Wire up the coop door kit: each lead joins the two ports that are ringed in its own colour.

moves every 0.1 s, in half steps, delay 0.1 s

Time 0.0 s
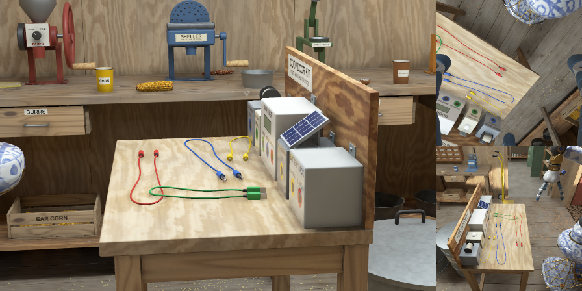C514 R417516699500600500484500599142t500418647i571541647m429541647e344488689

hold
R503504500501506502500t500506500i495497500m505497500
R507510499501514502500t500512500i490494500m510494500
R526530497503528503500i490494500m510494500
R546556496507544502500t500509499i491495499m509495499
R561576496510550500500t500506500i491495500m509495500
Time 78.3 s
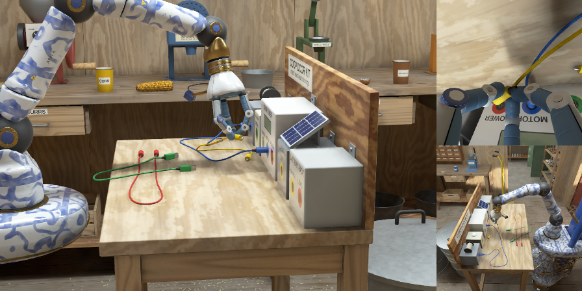C514 R511601668524594478557505582007t500485646i507507643m495508643e419520664

R511506413495452497500
R512508420496454498500
R514510423497456497500
R514512429496456495500
R515516433496458495500
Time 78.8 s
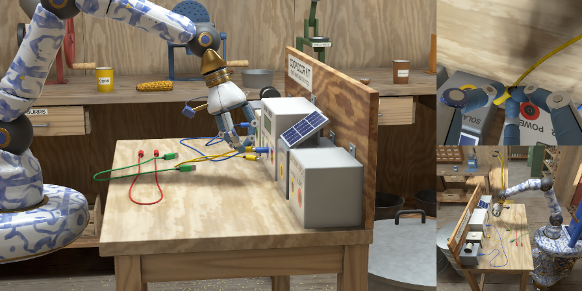C514 R515603645535593488516506599007t500485646i507507643m495508643e416519653

R517520439497458497500
R519522445499460496500
R518524456499464496500
R517526470497470497500t500518491i485488489m513488489
R516522484499478498500t500515493i489491493m509490493
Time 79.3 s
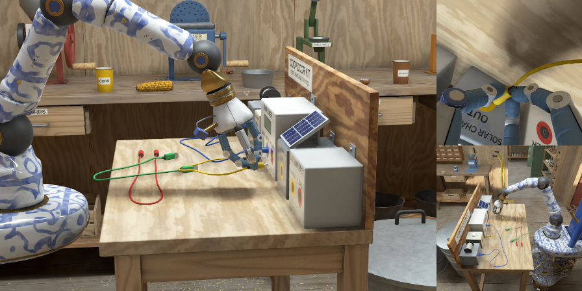C514 R520608632540592500482508598007t500485646i507507643m495508643e420522643

R511514494500486497500
R504508499500492500500
R502502499500498500500i489490492
hold
hold
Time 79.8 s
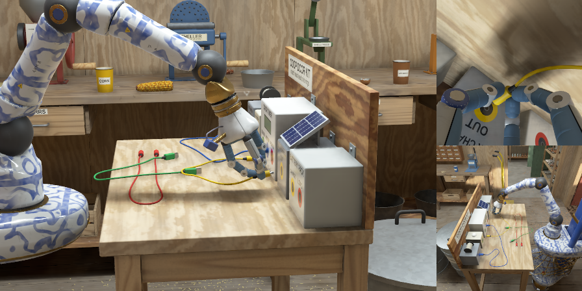C514 R522612630540591505470509595007t500485646i507508644m495508643e422525638

R504498502
R510496502
R514496501
R513496500
R508498501
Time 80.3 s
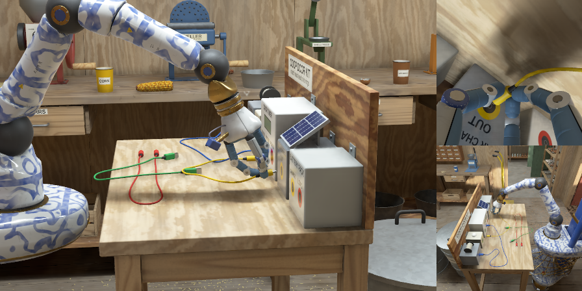C514 R524612630541591505470509595007t500485646i507508644m495508643e424525638

R507498502
R507500502
R505502503500498500500
R504502502
R503500500
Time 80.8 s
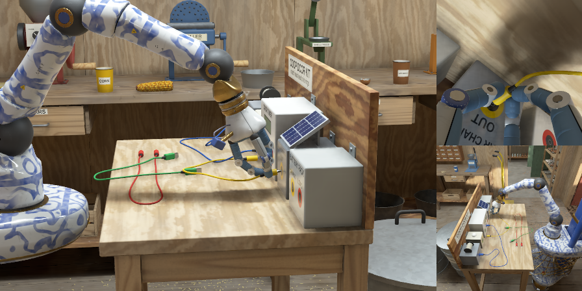C514 R526612631541591505470508595007t500485646i507508644m495508643e425526638

R503500500
hold
R501496502499500498500
R500492500499500496500t500517491i486488490m512488490
R502492499502500490500t500519490i484487488m514487488
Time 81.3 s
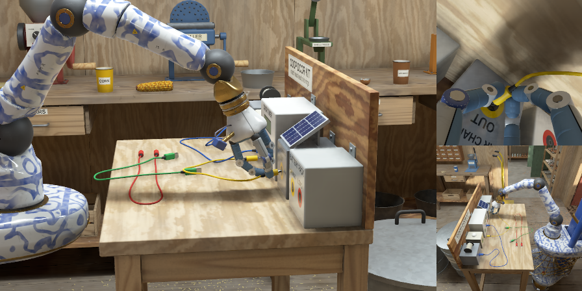C514 R527611631541591504470509595007t500485646i507508644m495508643e425526639

R502494499503500485500t500521488i481486485m516485486
R499494498500500482500
R499494498500500482500t500521488m516485486
R500496497503500487500i482486486
R502496499
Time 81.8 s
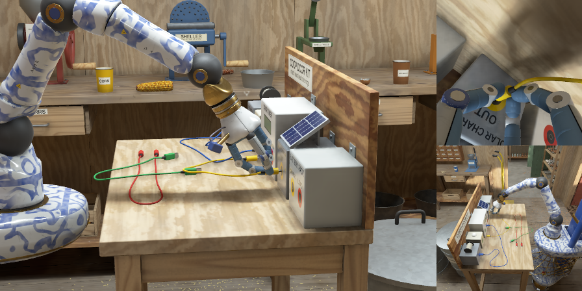C514 R527610631553584506471512595006t500486646i507508643m496508643e420523637

hold
hold
R506500501t500524486i478484482m519483482
R508500501t500527483i474482477m523481478
R511500501t500528482i473481476m523481477
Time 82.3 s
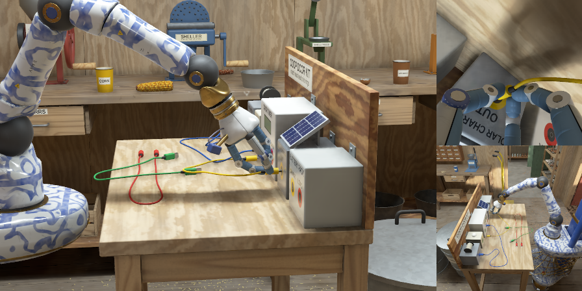C514 R527610631554584506471511595006t500487646i508508644m496508643e420524637

R513500503m523480477
R515500503
R518502503
R520502502
R520504502
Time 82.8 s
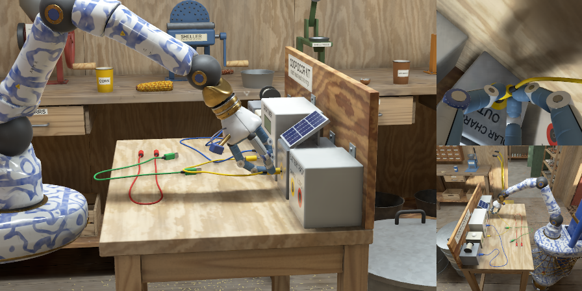C514 R529610631554584506471511595006t500487645i508508644m497509643e422525637

R515504503
hold
hold
R508502501t500523486i476483481m518482482
R504500502t500520488i479484484m515484485
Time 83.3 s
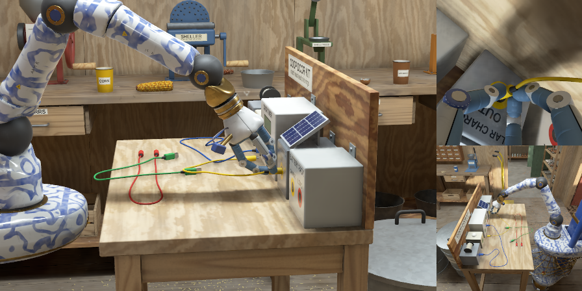C514 R529610631554584506471511595006t500488645i508508644m498509643e422525637

R501500502t500518490i482486487m513485488
R500500500t500517491i484487488m511486489
R497500500t500516492i485488490m510487491
Rt500515492i486488490
Rt500513494i489490493m507490494
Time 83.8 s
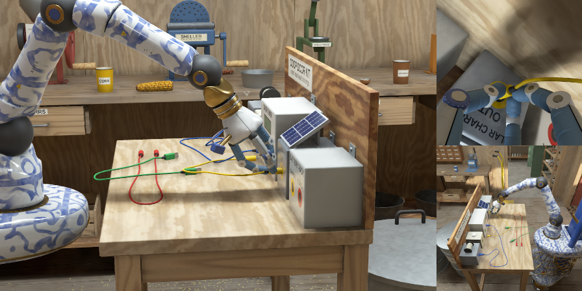C514 R528610631554584506471512595006t500487646i508508644m496508643e421524637

Rt500511495i492492495m504491496
Ri493492495m504492496
Rt500511495
Ri493492495m505493496
Rt500507496i497495497m501496498
Rt500499499i505499501m493501502
Rt500493500i511502502m487504503
Rt500493500i512503502m486504503
Rt500493500i512502502m489502502
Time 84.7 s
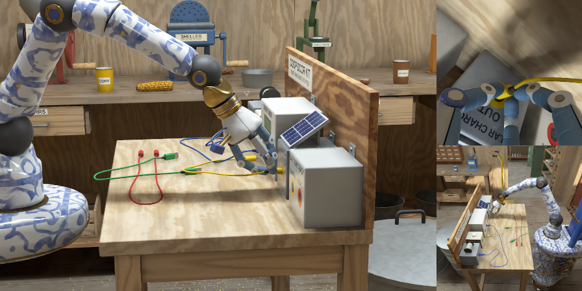C514 R528610631554584506471512595016t500482646i512510645m489509645e421524637

Rt500497500m495500501
Ri503500501
Rt500501500
R496496501i500500501
R491492502i499500500
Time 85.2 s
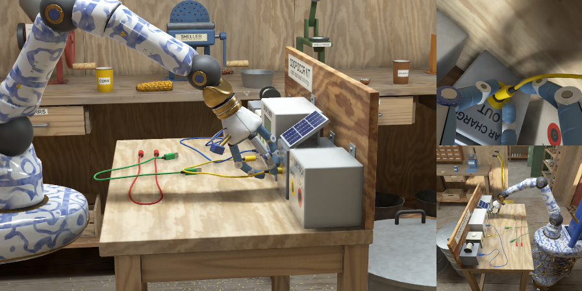C514 R528610631554584506471512595028t500478646i520511647m481511647e421524637

R491482505498500504500t500503499i495498498m505497498
R489470512498500510500t500500501i498500500m501500500
R486456533500498518500i499500500
R483446555500498528500t500499501m498501501
R484452578499496530500
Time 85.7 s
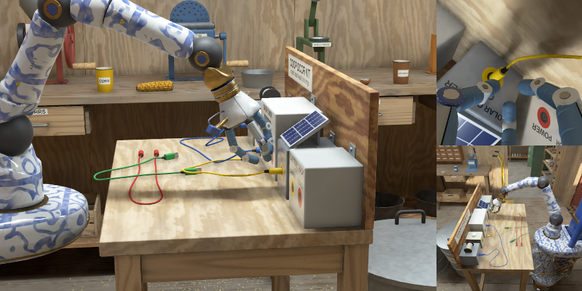C514 R525602636545589506469509595025t500479647i518510647m483510646e419522640

R483464592499496527500
R484478599500496518500
R488488601500496510500
R488496601501496504500
R488502601503496500500
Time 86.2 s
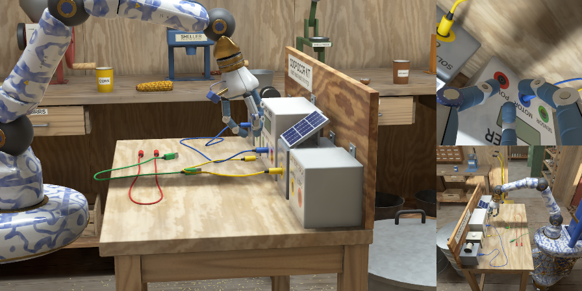C514 R520595665529596507465504593026t500479647i518511647m482510647e422522652

R491508601
R491514601502498499500
R491522599
R491530593
R494540580
